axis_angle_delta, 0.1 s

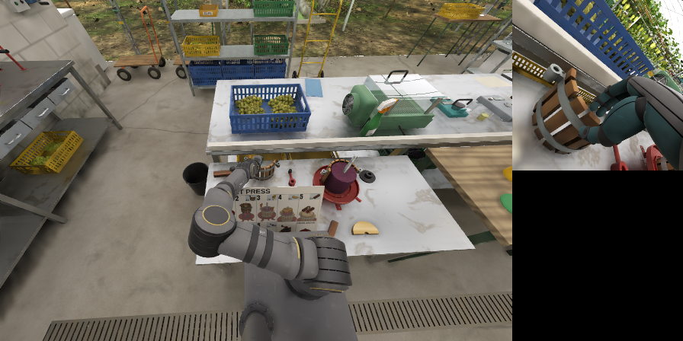R 523 129 117, 20 -9 -98, 88 -42 22, 26, tips 13 20 104, 18 58 105, 4 59 105. Base. Camera 12 157 808, 58 -2 -82, -4 -100 0

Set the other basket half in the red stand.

position: 0.0 0.0 0.0; gripper: 2.0; thumb: 0.0 0.4 0.0; index: 0.0 -0.3 0.0; middle: 0.0 -0.4 0.0
